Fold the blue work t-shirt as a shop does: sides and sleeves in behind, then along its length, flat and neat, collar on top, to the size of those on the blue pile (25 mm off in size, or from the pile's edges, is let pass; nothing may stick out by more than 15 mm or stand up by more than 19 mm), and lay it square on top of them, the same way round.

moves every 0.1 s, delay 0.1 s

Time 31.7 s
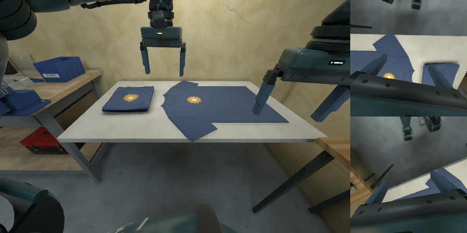C538 R568542305500600500402500522110e619499252 L497533355500600500402500522110e441492305 E512537

hold
B502499501
B508495502
B515491505
B523486507
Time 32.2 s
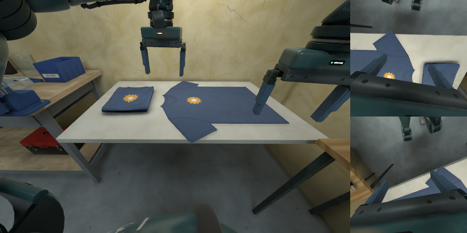C537 R568541305500600500402500522110e619499252 L497533355500600500402500522110e441492305 E512537

B530482510
B537479512
B543476513
B547473515
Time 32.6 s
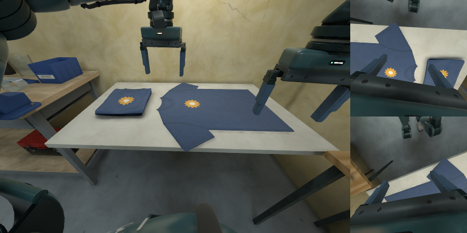C538 R568541305500600500402500522110e619499252 L497533355500600500402500522110e441492305 E512537

B551470516
B555468517
B558467518
B559466519
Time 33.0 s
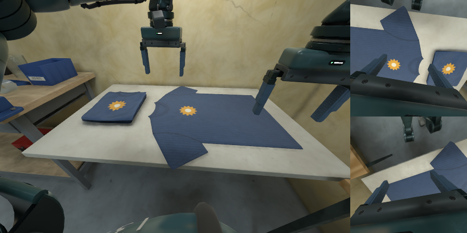C538 R568542305500600500402500522110e616499248 L497533355500600500402500522110e439492303 E512537

B559466519
B558466519
B557467518
B554469517
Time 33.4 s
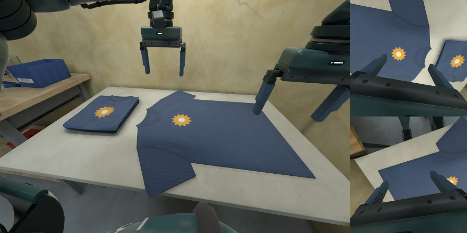C538 R568542305500600500402500522110e618499252 L496533355500600500402500522110e441492305 E512537

B551471516
B546473515
B541476513
B534480511
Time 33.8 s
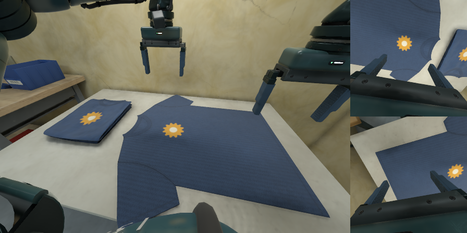C538 R568542305500600500402500522110e618499251 L496534355500600500402500522110e441492305 E512537

B528484509
B521488507
B513492504
B506496502
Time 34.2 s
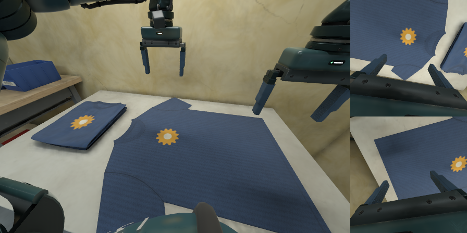C538 R568542305500600500402500522110e618499251 L496534355500600500402500522110e441492305 E512537

hold
hold
hold
hold
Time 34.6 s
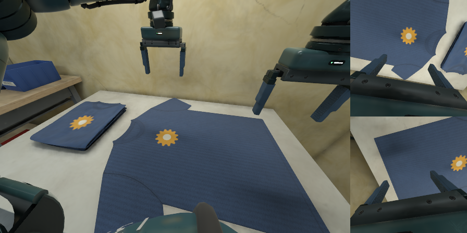C538 R568542305500600500402500522110e619499252 L497533355500600500402500522110e441492305 E512537

E500501
E492514
E477539
E461564
E455575
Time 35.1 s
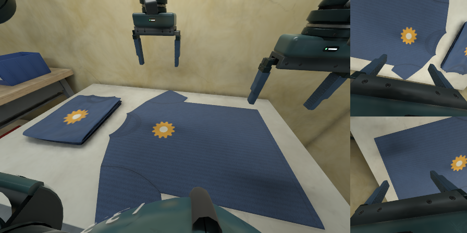C545 R562539311500600500401500514110e617496262 L487531355500600500401500514110e436489301 E508545

E462563
hold
hold
hold
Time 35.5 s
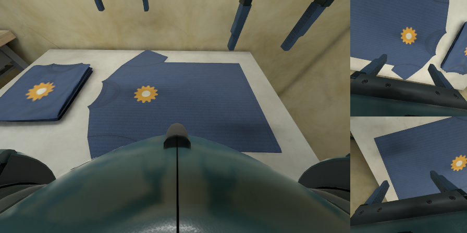C558 R551535321500600500400500501110e612492278 L471527354500600500400500501110e427485294 E500557

hold
hold
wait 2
R502501503500504500500 L497501501500498500500
R505502507500509500495 L494503503500496500495
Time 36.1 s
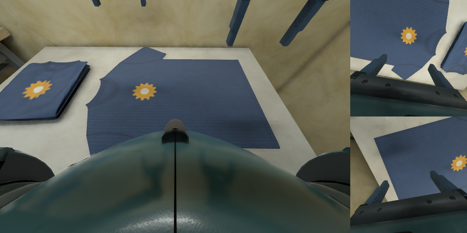C558 R551535321500600500400500504110e612492279 L470527355500600500400500500110e427485294 E500557

R508504512500513501500 L491506505500493500500
R509505514500516501494 L488507507500491500493
R510506515500518500500 L487507507500491500500
R510506515500519500497 L488507507500491500497
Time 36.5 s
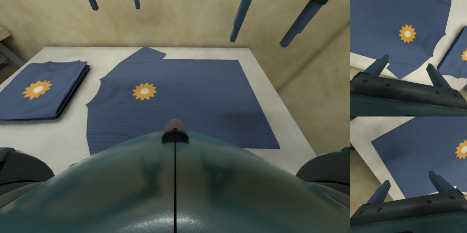C558 R555537327499600500404499527103e612494279 L465530357500600500401500488101e425487295 E500557

R510506515500519501500e500500500 L488507506500491500500
R510506515500518501496e499499500 L488507506500491500496
R510505515500518500500 L488508506500491500500
R510506514500518500497 L489509507500491500497
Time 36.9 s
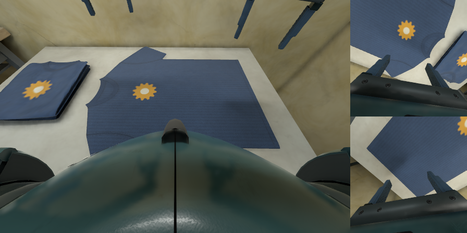C558 R560540334499600500415499553096e612494280 L460533360500600500403500474094e423488295 E500557

R509507514500518500500 L489509506500491500500
R509507514500518501497 L490508506500491500497
R509507514500518501500 L489508506500491500500
R509507514500519500497 L489509506500491500497e493508503
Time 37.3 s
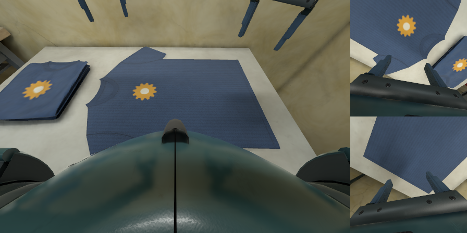C558 R564543340497600500434498575090e612495281 L455537363500600500408500461088e421490296 E500557

R508508513500518500500 L490509506500490500500e493509503
R508508513499518500497 L490510506500490500496
R509508513499518501500 L490510505500491500500
R509508513500518501497e497499502 L490509505500491500497
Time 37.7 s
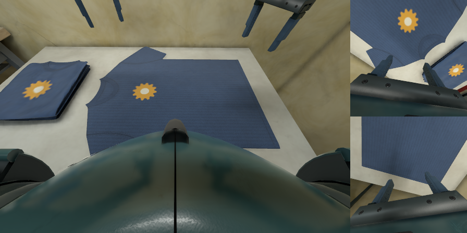C558 R568547345497600500458499591084e611496283 L451541365500600500415500448081e419494298 E500557

R508508512500518500500 L491509505500491500500
R508507512500518500497 L491510506500491500497e494510504
R508508512499518500500e501509507 L491511506500491501500
R508508512499518501497e502512508 L491511505500491501497
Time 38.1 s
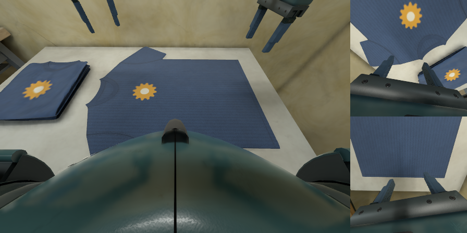C558 R572551351497600500488500599075e610498285 L446547368500600500424499435072e417497299 E500557

R508510512500518501500 L492510505500491500500
R507509512500518500497 L491510505500491500497
R507509512499519500500 L491510505500491500500
R507509511499518500497 L492511505500491500497
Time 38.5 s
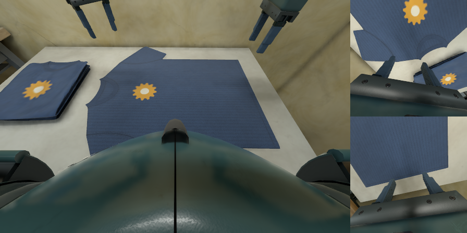C558 R575555356496600500514501599072e609500288 L443550370500600500433500426069e416499300 E500557

R507509511500518500500e500508506 L493511505500491500500
R507509511500518501500e500511507 L493511505501491500500e496508503
R507509511499518501500 L493511505500491500500
R506509511499518500495 L493511504500491500495
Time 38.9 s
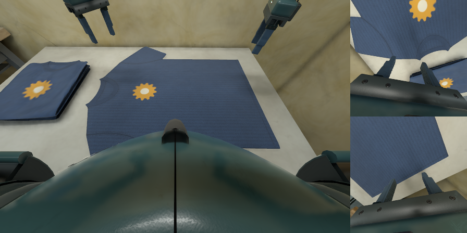C558 R579558361495600500541502591069e608504291 L440555373500600500444500417066e415502301 E500557

R506509510499518500500 L493511504500491500500
R507510510499518501497 L493512504500491500497
R507510511499518501500 L493511505500491500500
R506510510499518500497 L494511505500491500497e496512504
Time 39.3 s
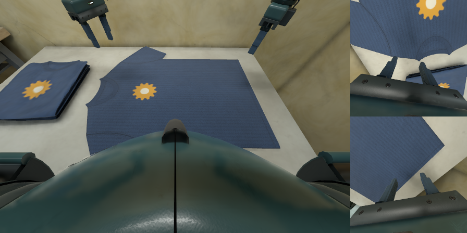C558 R582563366494600500567504574058e607506294 L436561375500600500458500409055e415505303 E500557

R506510509499518500500 L494512504500491500500e496511504
R506511510499518500497 L493513504500491500500
R506511510499519500500 L495513504500491500500
R505511509499519501497e499511506 L495513504500491500495
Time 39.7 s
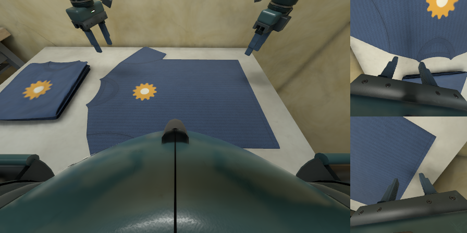C558 R584568370494600500584505555055e604508297 L434566377500600500470500405055e414509304 E500557

R505512508499518501500e499512506 L495513504500491500500
R506512508499518500500e497509506 L496513504500491501497
R505512509499518500500 L496515504500491501500
R505512509499518500495 L495515503501491500500
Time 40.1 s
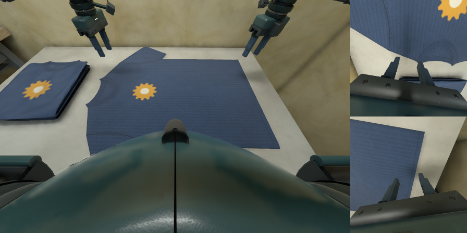C558 R587573373493600500596506529052e603513300 L432572378500600500483499401047e415512306 E500557

R505513508499518500500 L495514503501491500500
R504512508499517500500e497513506 L496514503500491500496
R503510506499514500500 L497512503500493500500
R502508504500510501500 L498508502500495500500
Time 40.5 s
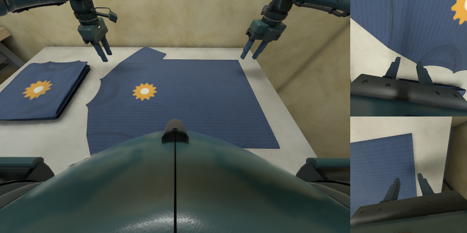C558 R589578377493600500600507504047e601517302 L430578380500600500496500400043e414515306 E500557

R501503502500505500500 L499504501500497500500
hold
R500500500500500500500
hold
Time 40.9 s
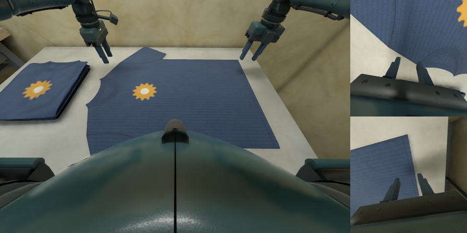C558 R589579377493600500600507499047e601518303 L430579380500600500499500400043e415516307 E500557

R500501500 L500500500
R500504500 L500504500
R501509500 L500509500
R501515500 L501515500
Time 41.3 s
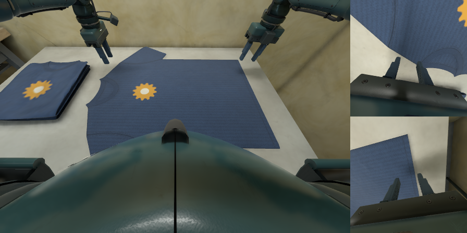C558 R589581377493600500600507499047e602519303 L430581380500600500499500400043e414517307 E500557

R501520500 L501519500
R501521500 L501522500
R501520500 L501521500e497514502
R501516500 L501516500e496514501
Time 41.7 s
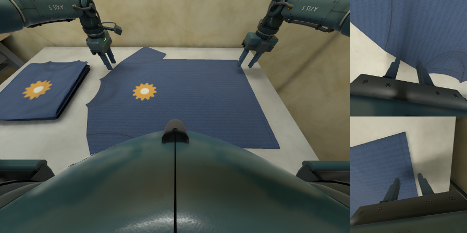C558 R589590377493600500600507499047e602523304 L431590380500600500499500400043e414522308 E500557

R500512499 L500511500e497510500
R500506500 L500506500
hold
hold
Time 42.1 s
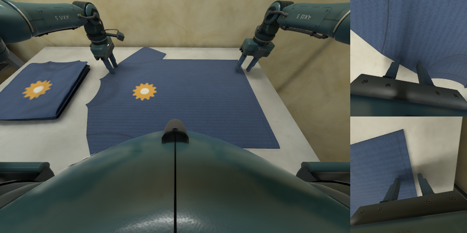C558 R590593377493600500600507499047e602524304 L431593380500600500499500400043e413524308 E500557

hold
R500502500 L500501500
R500503500 L500503500
hold
R500501500
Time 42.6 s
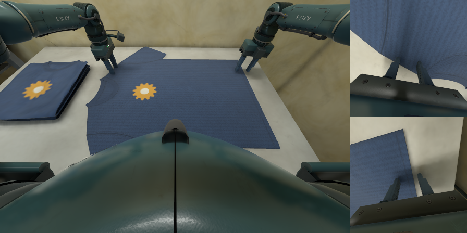C558 R590594377493600500600507499047e602525304 L431594380500600500499500400043e413525308 E500557

hold
L500500500
hold
R500501500 L500501500
R500502500 L500502500
L500502500
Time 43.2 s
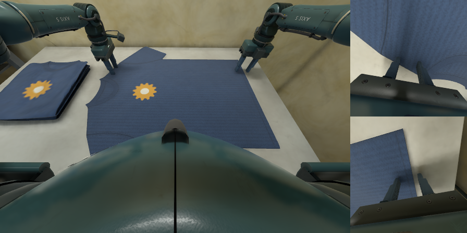C558 R590595377493600500600507499047e602525304 L431595380500600500499500400043e413525308 E500557

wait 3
R500501500 L500502500
R500502500 L500503500
R500502500
hold
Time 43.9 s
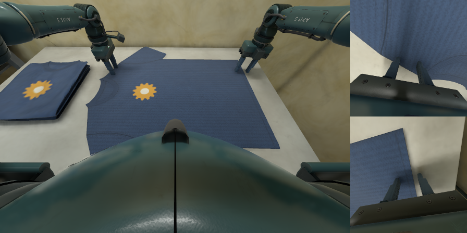C558 R590595377493600500600507499047e602525304 L431595380500600500499500400043e413525308 E500557

hold
R500501500
R500502500
hold
R500502500 L500503500
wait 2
R500503501
R500504501
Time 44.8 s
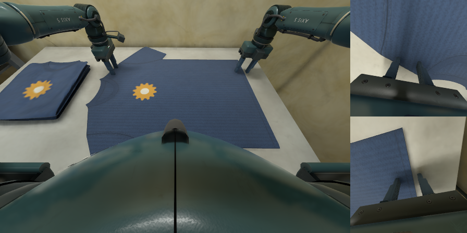C558 R590596377493600500600507499047e602526304 L431595380500600500499500400043e413525309 E500557

R500505500
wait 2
R499505500500500501494 L500503500500500500495
R497505500500500500489 L500503500500500500490
R496505500
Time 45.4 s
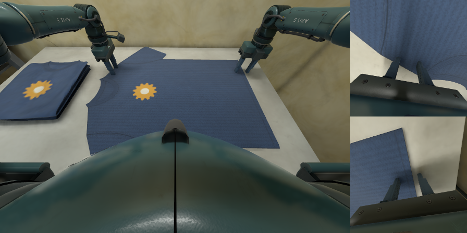C558 R590596377494600501600506498038e602525304 L431595380500600500499500400035e413525308 E500557

R493504500499500501492 L499503500500500500494
R493504500
R495504500500500501494 L499503501500500500495
R494504500
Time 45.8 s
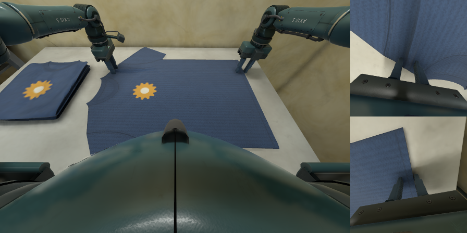C558 R589596377495600500600505498025e601525305 L431595380500600500499500400024e413525308 E500557

R495504500500499500495 L500503500499500500495
R495504500
R497503500500500500495 L499503501500500500495
R497503500
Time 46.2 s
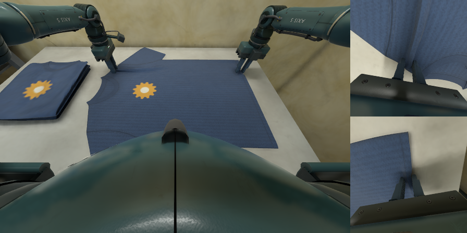C558 R587596377495600501600505499015e601525305 L431595380500600500499500400015e413525309 E500557

R498504500499500499496 L499503500500500501495
R497504500
R498504500500500499497 L500503500500500500497
R498504500
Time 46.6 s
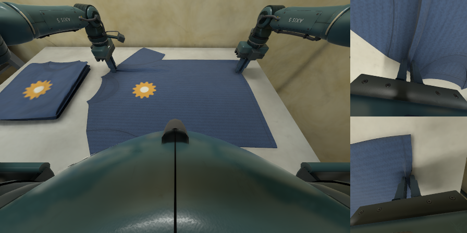C558 R586596377495600501600505499005e601525305 L431595380500600500499500400004e413525308 E500557

R499504500499500499495 L500503500500500500495
R498504500
R498504499
R498504499
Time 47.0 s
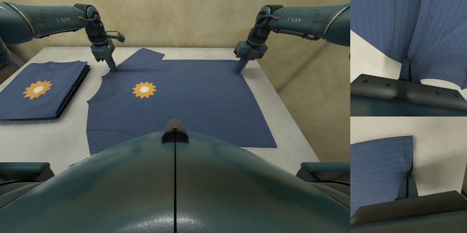C558 R585596377496600500600504499003e600525305 L431595380500600501499501400003e413525308 E500557

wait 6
R499502500500500500500 L500501501
R499499500 L500498501
R500494500501500500500 L500494501501500500500
R500490500502500501500 L500489500502500500500
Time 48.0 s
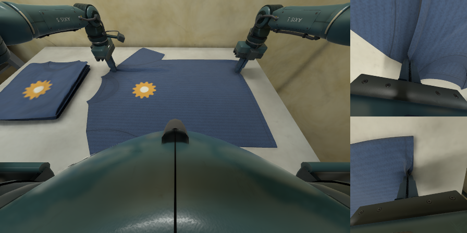C558 R585595377496600500600504499003e601524305 L431594380500600500499500400003e413524308 E500557

R500486500502500501500 L499485500502500500500
R501483501502500501500 L500484501502500500500
R500483501502500501500 L500483501502500500500
R500483501502500501500 L500483501502500500500
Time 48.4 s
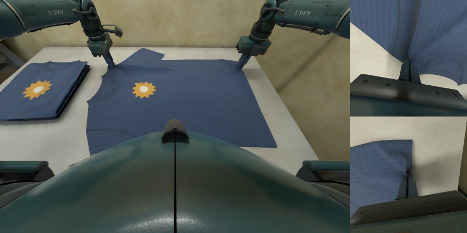C558 R585589377495600504600505499003e603520303 L431587380500600504499504400003e411521306 E500557

R500483501502500501500 L500484501503500500500
R501482501502500501500 L500484501503500500500
R501482500502500501500 L500483501502500500500
R500484500502500501500 L500483501502500500500
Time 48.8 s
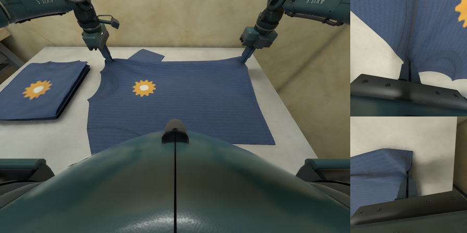C558 R585581378493600507600507499003e604517301 L431580381500600507499507400003e410517305 E500557

R500486501502500501500 L500486501502500500500
R500488500502500501500e502492496 L500488501502500500500
R500491500 L500492500
R500494500 L500494500501500500500
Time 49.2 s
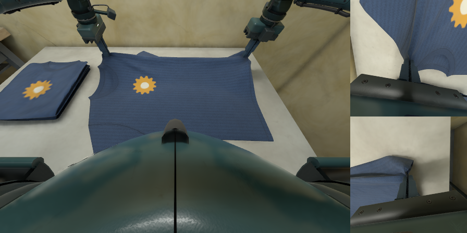C558 R585575378492599510600508499003e605514299 L431574381500600510499510400003e409515303 E500557

R500497501
hold
hold
R500500500501500500500
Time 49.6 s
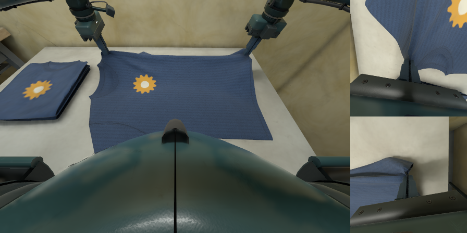C558 R585574378492599510600508499003e605514299 L431573381500599510499510401003e409514303 E500557

hold
hold
hold
hold
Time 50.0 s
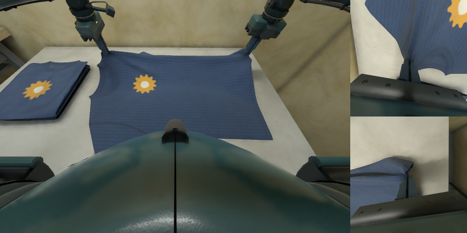C558 R585574378492599511600508499003e605514299 L431573381500599510499510401003e409514303 E500557

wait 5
E500490
E500466
E500438
E500420
E500423
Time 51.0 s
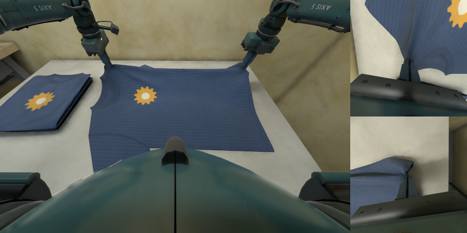C548 R585577376492599511600508499003e605517297 L431576379500599510499510401003e409517301 E500548

E500447
hold
hold
hold
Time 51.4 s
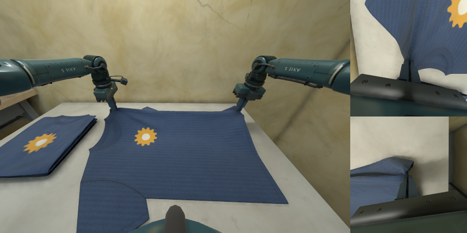C535 R584581374492599511600508500003e605521295 L431580377500599510499510401003e409522299 E500535

hold
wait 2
L499499500
R500496500 L500496500e501494500
R500490500e500490500 L500490500e501488500
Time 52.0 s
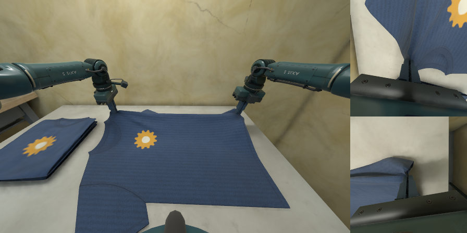C535 R584581374492599511600508500003e605521295 L431580377500599510499510401003e409521299 E500534

R500483500e500483500 L500483500e501482500
R500478500e499479500 L500478500e501479500
R500474500e499478500 L500474500e501478500
R500478500e500480500 L500477500e500480500
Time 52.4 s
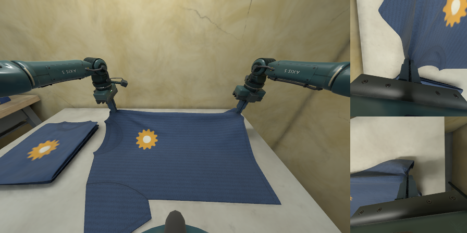C535 R584579374492599511600508500003e605520295 L431579377500599510499510401003e409520299 E500534

R500479500e500480500 L500479500e500480500
R501482500e500481500 L499482500e500481500
R500482500e500482500 L500482500e500482500
R500482500e500483500 L500482500e500482500
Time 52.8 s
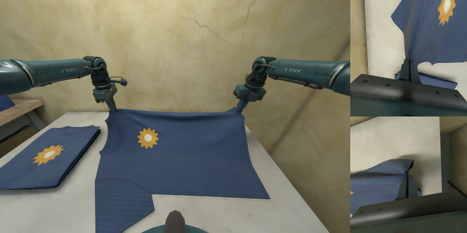C535 R585579374492599511600508500003e605520295 L430578377500599510499510401003e409520299 E500534

R500484500e500483500 L500484500e500483500
R500484500e500483500 L500483501e500483500
R500483500e500483500 L500483500e500483500
R500484500e500484500 L500484500e499484500
